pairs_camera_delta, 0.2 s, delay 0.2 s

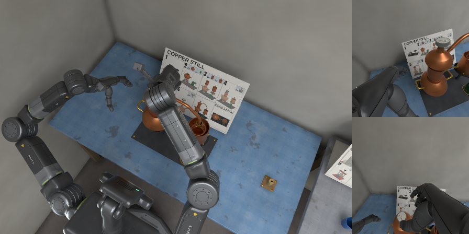R -64 -138 979, -41 -1 91, 66 -68 30, 45, tips 15 6 125, 15 88 125, 6 44 77, -10 40 66, -21 39 59. L -228 -83 1166, 35 61 71, -46 77 -44, 96, tips 15 22 117, 21 -116 118, 4 -116 119, -12 -117 116, -28 -114 96. Base. Camera 1294, 0 -43 -90

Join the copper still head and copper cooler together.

R: position x=+0 y=+0 z=+0 grip=+51 thumb thumb_x=-1 thumb_y=-41 thumb_z=-17 index index_x=+5 index_y=+40 index_z=-17 middle middle_x=-2 middle_y=+86 middle_z=+31 ring ring_x=-3 ring_y=+84 ring_z=+42 little little_x=-10 little_y=+81 little_z=+29 | L: position x=+0 y=+0 z=+0 rotation rx=+0.0 ry=-0.1 rz=+0.0 thumb thumb_x=+0 thumb_y=+1 thumb_z=+0 middle middle_x=+0 middle_y=+0 middle_z=+0 ring ring_x=+0 ring_y=+1 ring_z=+0 little little_x=+0 little_y=+0 little_z=+0 | base forward=+0 left=+0 turn_left=+0.0
